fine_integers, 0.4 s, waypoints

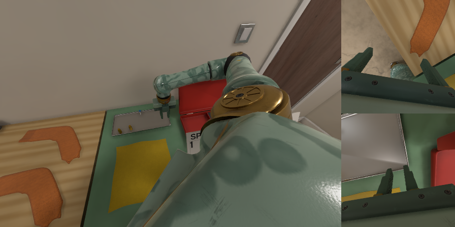R 370 -405 870, -1 0 -100, -70 -71 1, 25. L 455 260 949, 26 0 -97, 0 -100 0, 110. Base. Head -57 48. Camera 114 -66 1360, 36 -56 -74, -84 -54 0
37046,-40476,87005,29064,-11909,-202,2515,45453,26005,94904,-31122,-61,-4101,11000,0,0,0,-9956,8364

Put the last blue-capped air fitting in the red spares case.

53329,-37851,86449,29046,-11875,-111,2517,45451,26012,94891,-31130,-59,-4099,11000,8,-7,1,-9953,8364
